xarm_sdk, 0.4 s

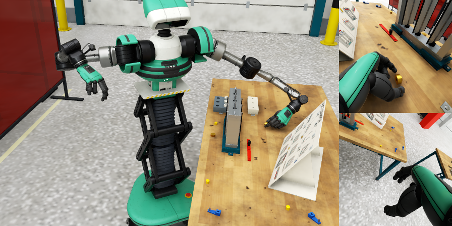R 311 -429 351, -2 -1 -100, 82 57 -2, 68, tips 15 5 124, 24 88 125, 6 88 125, -9 40 66, -21 39 59. L 332 485 18, -52 -49 -70, -69 73 0, 25, tips 15 -19 124, 15 -75 125, 6 -44 74, -10 -40 66, -22 -39 59. Base. Camera 1678 -653 1012, -81 33 -49, 38 93 0
right.set_servo_cartesian([310.8, -428.7, 350.8, -178.8, -0.2, 124.9])
right.set_gripper_position(602)
right.move_thumb(15.1, 5.4, 124.4)
right.move_index(24.1, 88.3, 125.4)
right.move_middle(6.1, 88.5, 125.2)
right.move_ring(-9.5, 39.9, 66.1)
right.move_little(-21.1, 38.6, 59.4)
left.set_servo_cartesian([332.4, 485.1, 18.2, 179.6, -45.3, -136.2])
left.set_gripper_position(220)
left.move_thumb(15.1, -19.3, 124.2)
left.move_index(14.9, -74.7, 125.2)
left.move_middle(6.2, -43.6, 73.9)
left.move_ring(-10.1, -39.8, 65.7)
left.move_little(-21.6, -38.8, 59.4)
base.move(0.0, 0.0, 0.0)

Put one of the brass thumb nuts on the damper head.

right.set_servo_cartesian([310.9, -428.7, 350.7, -178.8, -0.2, 124.9])
right.set_gripper_position(600)
right.move_thumb(15.0, 5.6, 124.4)
right.move_middle(6.2, 88.3, 125.1)
right.move_ring(-9.5, 39.8, 66.1)
right.move_little(-20.5, 38.7, 58.9)
left.set_servo_cartesian([332.4, 485.4, 18.6, 179.7, -45.3, -136.2])
left.set_gripper_position(126)
left.move_thumb(15.2, -26.8, 124.2)
left.move_index(15.0, -67.1, 125.2)
left.move_middle(6.1, -43.6, 74.0)
left.move_ring(-10.1, -39.8, 65.8)
left.move_little(-20.9, -38.6, 58.9)
base.move(-0.1, 0.1, 0.0)
